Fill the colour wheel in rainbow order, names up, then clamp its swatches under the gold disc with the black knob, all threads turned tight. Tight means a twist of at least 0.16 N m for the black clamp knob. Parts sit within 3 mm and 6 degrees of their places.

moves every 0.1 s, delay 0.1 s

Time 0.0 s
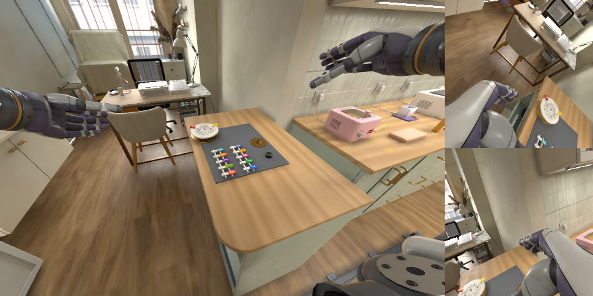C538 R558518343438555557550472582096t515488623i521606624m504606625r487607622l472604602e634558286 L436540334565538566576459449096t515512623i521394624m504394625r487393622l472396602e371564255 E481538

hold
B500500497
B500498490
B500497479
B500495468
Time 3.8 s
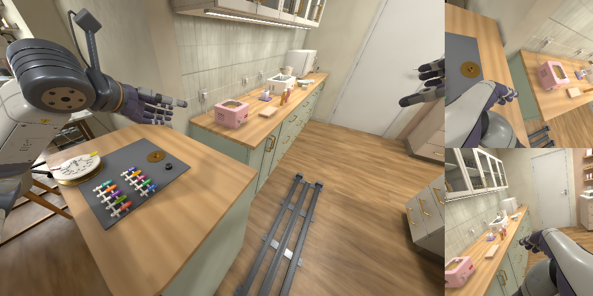C536 R596519314464555576577472557096t515488623i521606624m504606625r487607622l472604602e645558232 L480540352585538537551459424096t515512623i521394624m504394625r487393622l472396602e390564302 E504536

E629492
E603494
E567496
hold
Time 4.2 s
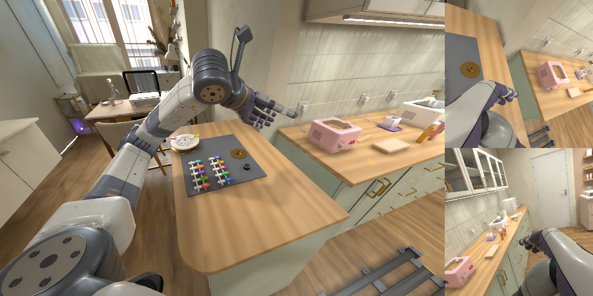C534 R626519251510555583596472507096t515488623i521606624m504606625r487607622l472604602e623559156 L548541345591538486503459409096t515512623i521394624m504394625r487393622l472396602e446565352 E536534

hold
hold
hold
hold
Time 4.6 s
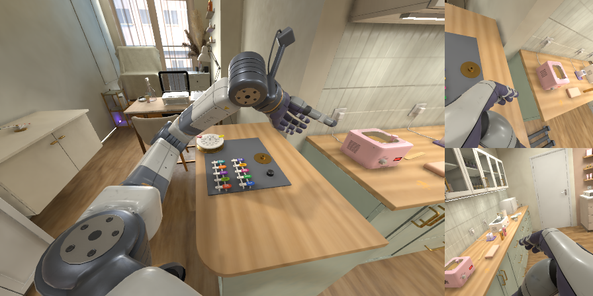C534 R627519236520555581596472495096t515488623i521606624m504606625r487607622l472604602e613559142 L562541339589538475492459409096t515512623i521394624m504394625r487393622l472396602e461565358 E543534

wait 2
Lm500503500
Li498500500m500520498r500513502l500503502
Li496500500m500547483r501546492l502524507
Li495500500m502556459r502561468l506556494
Lm502540454r502550450l507561465
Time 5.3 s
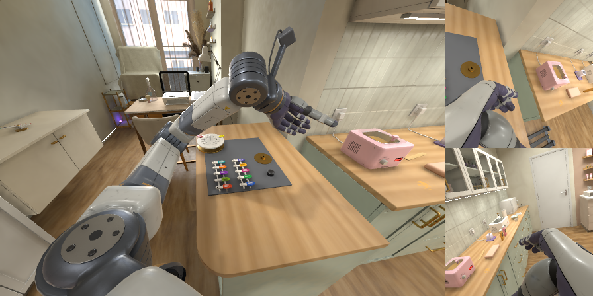C534 R628519236520555581596472495096t515488623i521606624m504606625r487607622l472604602e613559142 L562541339589538475492459409085t515512623i518395624m504429617r488424620l473411608e461565358 E543534

Li498500500m502516467r501521456l504539454
Lr501505475l502510464
Lm500500495l500500488
Lr501500496l501500498
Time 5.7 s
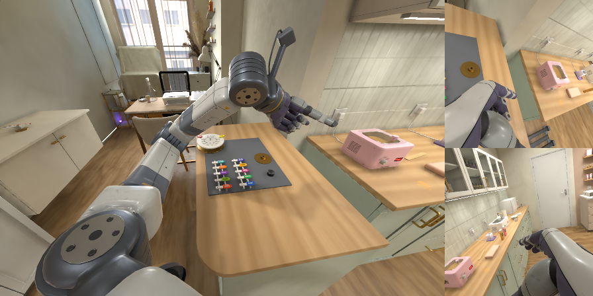C534 R627519236520555581596472495096t515488623i521606624m504606625r487607622l472604602e613559142 L562541339589538475492459409072t515512623i516395624m506456576r490460569l478462563e461565358 E543534

Lm500500499r500500498l501500498
L501501498499502500500l501500498
L502501495499504500500
L503502491498506500500l500500499e498500500
L503502488496508500500e496499500
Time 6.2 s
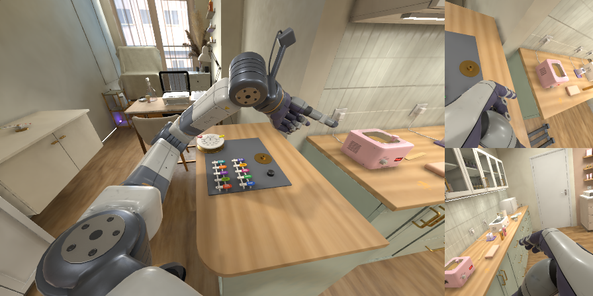C534 R628519236520555581596472495096t515488623i521606624m504606625r487607622l472604602e613559142 L562541338588538472489459410072t515512623i516395624m506456574r490460566l479462561e461566358 E543534

L503503485495510499500e495499499
L504502481494512499500l500499499e495501500
L504502478493514498500e496501499
L503500475491516497500e495502499
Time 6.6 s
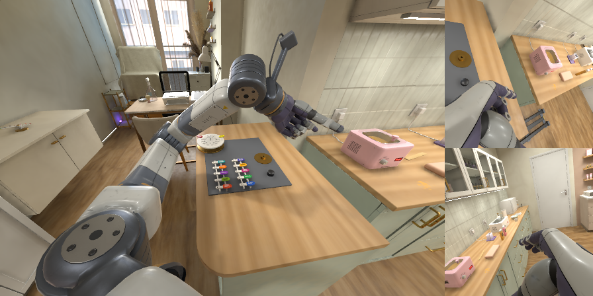C534 R628519236520555581596472495096t515488623i521606624m504606625r487607622l472604602e613559142 L563542331584535459477453414072t515512623i516395624m506456574r490460566l479462560e460566358 E543534

L501497473489517496500e493502499
L500493472488518495500e493501499
L498489472486518493500e491502499
L497484473484518491500e490503499
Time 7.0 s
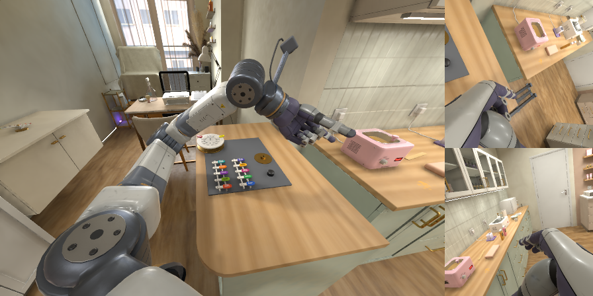C534 R628519236520555581596472495096t515488623i521606624m504606625r487607622l472604602e613559142 L564540319573524436457444429072t515512623i516395624m506456574r490460566l479461560e457566357 E543534

L495479476481517489500e491503498
L493471480479515487500e490502498
L492467486477513485500e488504498
L491462494475510484500e487504498
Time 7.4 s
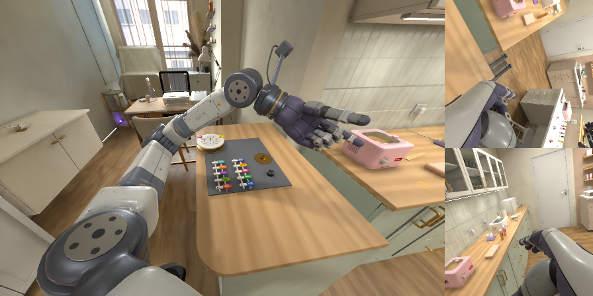C534 R628520236520555581596472495096t515488623i521606624m504606625r487607622l472604602e613559142 L561531309557496418434438458072t515512623i516395624m506456574r490460566l479461560e453567357 E543534

L491458503473507484500e488504498
L493457511471505485500e493501498
L497459514467504487500e497501499
L504463514463503491500e503501501
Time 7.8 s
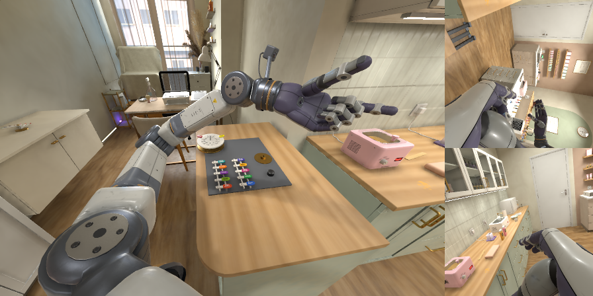C534 R628519236520555581596472495096t515488623i521606624m504606625r487607622l472604602e613559142 L557513309543455422418444488072t515512623i516395624m506456574r490460566l479461560e449568356 E543534

L510470515461503496500e508499502
L516478519461501499500e513497502
L521488527460499503500e512496502
L522496535462494506500
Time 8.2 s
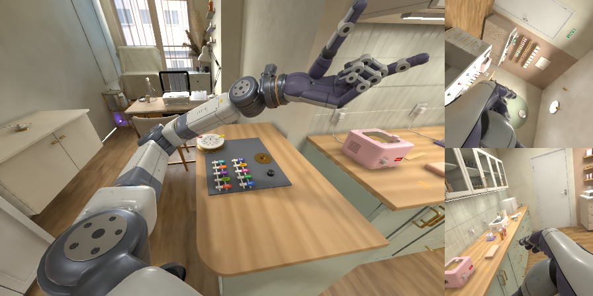C534 R628519236520555581596472495096t515488623i521606624m504606625r487607622l472604602e613559142 L560498317536418456414452518072t515512623i516395624m506456574r490460566l479461560e452567357 E543534

L515495546468486506500e501490501
L502491555476476505500e491484500
L490491559483471507500e484481499
L483497558486469511500e481481497
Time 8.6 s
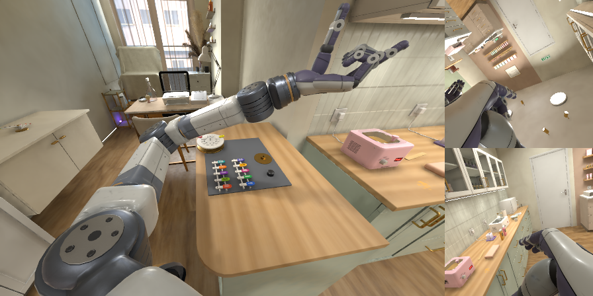C534 R627520236520555581596472495096t515488623i521606624m504606625r487607622l472604602e613559142 L567496337545411503413457523072t515512623i516394624m506456574r490460566l479461560e452563357 E543534

L479505554487470515500e482481496
L476514549487472519500e482481495
L473521542488475522500e482482494
L469526535489477524500e482484494
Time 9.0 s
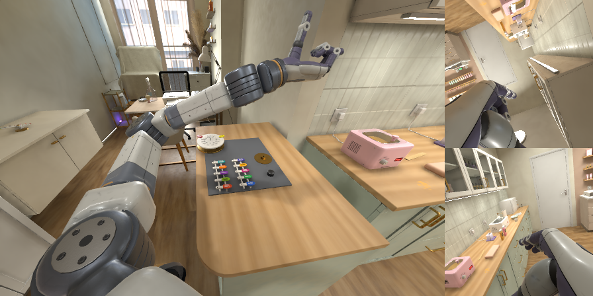C534 R627519236520555581596472495096t515488623i521606624m504606625r487607622l472604602e613559142 L560498360553424538419442497072t515512623i516394624m506456574r490460566l479461560e445556355 E543534

L467530527489481526500e483487494
L465533520489484528500
L464535513490487529500
L463537508490490530500
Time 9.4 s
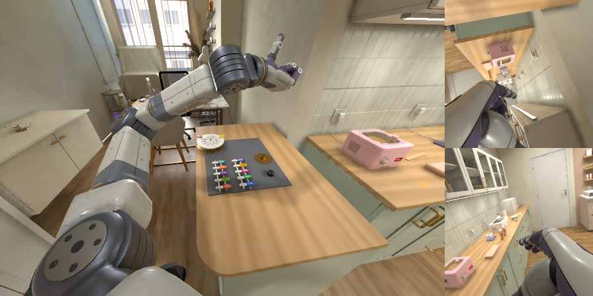C534 R628519236520555581596472495096t515488623i521606624m504606625r487607622l472604602e613559142 L547511373561452563447416488072t515512623i516394624m506456574r490460566l479461560e438551353 E543534

L465546505489494533500
L466555505488498536500
L467562504486502538500e489499495
L467562500485505537500e489500495
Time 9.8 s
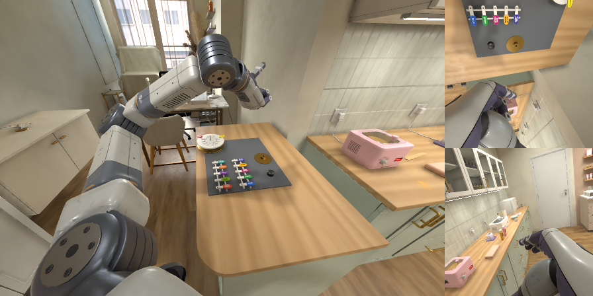C534 R628519236520554581596472495096t515488623i521606624m504606625r487607622l472604602e613559142 L533531376568492573491400497072t515512623i516394624m506456574r490460566l479461560e432549350 E543534

L468557495485507534500e491501496
L469548492486508530500e493503497
L472540491486509525500e494502497
L475532490487509521500
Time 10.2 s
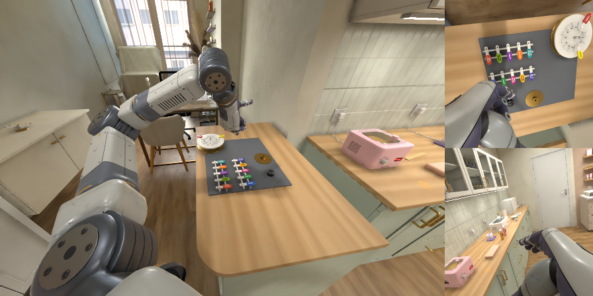C534 R628519236520555581596472495096t515488623i521606624m504606625r487607622l472604602e613559142 L519555374567539563538409515072t515512623i516394624m506456574r490460566l479461560e428549348 E543534

L478525489488508517500
L482519490490507514500
L486514493492505510500
L491509495495504507500
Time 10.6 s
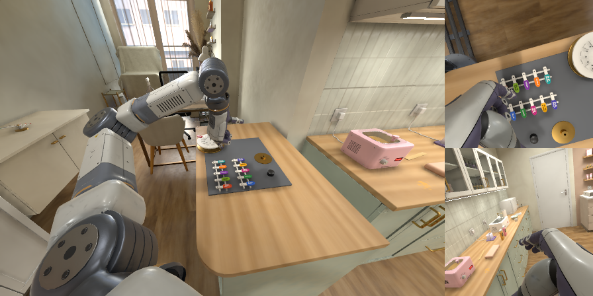C534 R628519236520555581596472495096t515488623i521606624m504606625r487607622l472604602e613559142 L510567369561564547562425523072t515512623i516394624m506456574r490460566l479461560e425551347 E543534

L496504498497502503500
L499501499
L500500500
hold
